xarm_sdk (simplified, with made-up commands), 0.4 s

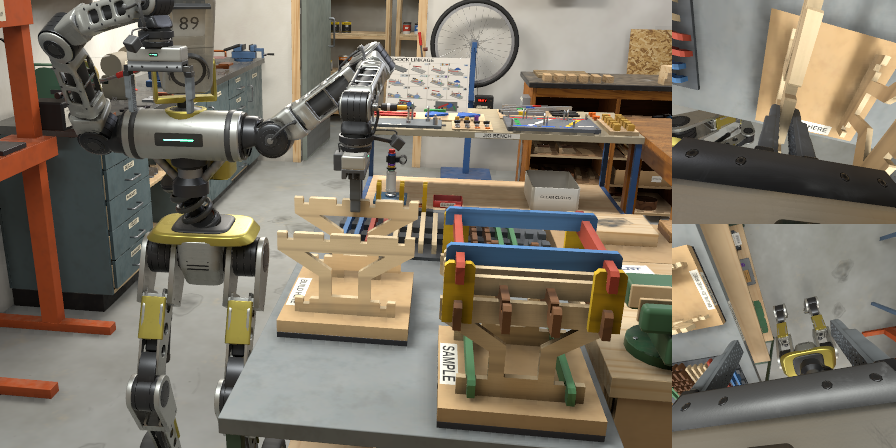R 339 42 404, 0 0 -100, 0 -100 0, 110. L 331 445 208, -5 1 -100, 100 -4 -5, 12. Base. Camera 1781 548 661, -94 -9 -32, -10 99 1
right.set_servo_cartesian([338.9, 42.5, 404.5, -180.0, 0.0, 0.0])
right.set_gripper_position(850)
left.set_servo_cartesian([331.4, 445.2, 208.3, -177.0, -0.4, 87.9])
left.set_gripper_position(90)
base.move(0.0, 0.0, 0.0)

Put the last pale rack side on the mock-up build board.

right.set_servo_cartesian([339.3, 42.4, 404.5, -180.0, 0.0, 0.0])
left.set_servo_cartesian([325.5, 445.7, 206.5, -179.4, -0.2, 87.9])
left.set_gripper_position(0)
base.move(-0.2, 0.0, 0.0)
